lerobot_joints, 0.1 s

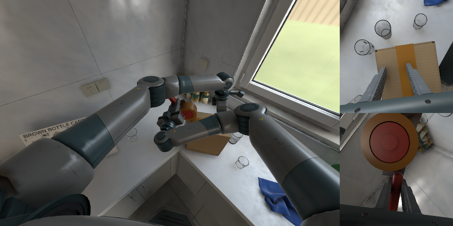R joints 75 0 -113 106 -15 -112 -106, 648 90 372, 100 -2 0, 1 83 -56, 22. L joints 81 -6 -90 57 88 -75 -29, 671 -177 260, 0 -21 -98, -100 2 0, 51. Torso joints 893. Base. Head 12 46. Camera 134 16 819, 68 14 -72, 21 -98 0
{"right_j1.pos": 74.6, "right_j2.pos": 0.3, "right_j3.pos": -112.8, "right_j4.pos": 106.2, "right_j5.pos": -15.0, "right_j6.pos": -112.4, "right_j7.pos": -106.1, "right_grip.pos": 17, "left_j1.pos": 81.2, "left_j2.pos": -6.0, "left_j3.pos": -90.1, "left_j4.pos": 57.1, "left_j5.pos": 87.6, "left_j6.pos": -75.2, "left_j7.pos": -28.6, "left_grip.pos": 40, "t1.pos": 893.4, "forward.pos": 0.0, "left.pos": 0.0, "turn_left.pos": 0.0, "pan.pos": 11.9, "tilt.pos": 46.0}

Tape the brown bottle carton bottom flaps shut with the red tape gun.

{"right_j1.pos": 75.7, "right_j2.pos": -5.8, "right_j3.pos": -113.6, "right_j4.pos": 100.1, "right_j5.pos": -11.3, "right_j6.pos": -111.8, "right_j7.pos": -112.9, "right_grip.pos": 0, "left_j1.pos": 80.7, "left_j2.pos": -6.2, "left_j3.pos": -90.2, "left_j4.pos": 56.4, "left_j5.pos": 87.7, "left_j6.pos": -75.1, "left_j7.pos": -29.1, "left_grip.pos": 40, "t1.pos": 893.0, "forward.pos": 0.0, "left.pos": 0.0, "turn_left.pos": 0.0, "pan.pos": 11.8, "tilt.pos": 46.0}
